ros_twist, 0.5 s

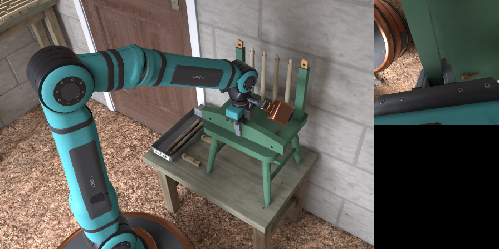R 487 -332 322, 0 0 -100, 93 -36 0, 24. Camera -439 -550 1242, 67 30 -68, 32 -94 -11

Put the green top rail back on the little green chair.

twist: {linear: {x: 0.000, y: 0.001, z: 0.038}, angular: {x: 0.00, y: 0.00, z: 0.00}}
gripper: {position: 0.000}
